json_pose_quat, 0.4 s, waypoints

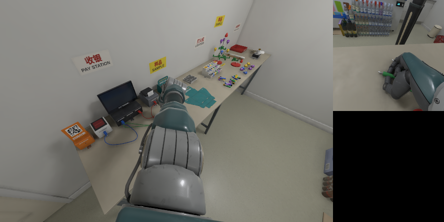R 46 -617 816, -39 -12 -91, -29 96 0, 0, tips 18 34 106, 19 56 108, 6 44 68, -10 40 60, -21 40 54. Base. Head -83 48. Camera 60 -86 1544, 8 -67 -74, -99 -12 0
{"arm": {"position": [0.046, -0.617, 0.816], "rotation": [0.205, 0.144, -0.968, 0.031], "gripper": 0.000, "thumb": [0.018, 0.034, 0.106], "index": [0.019, 0.056, 0.108], "middle": [0.006, 0.044, 0.068], "ring": [-0.010, 0.040, 0.060], "little": [-0.021, 0.040, 0.054]}, "base": [0.000, 0.000, 0.000], "head": [-1.452, 0.829]}

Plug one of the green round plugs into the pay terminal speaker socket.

{"arm": {"position": [0.047, -0.616, 0.822], "thumb": [0.018, 0.039, 0.104], "index": [0.020, 0.050, 0.106], "middle": [0.006, 0.044, 0.064], "ring": [-0.010, 0.041, 0.058], "little": [-0.021, 0.041, 0.052]}}
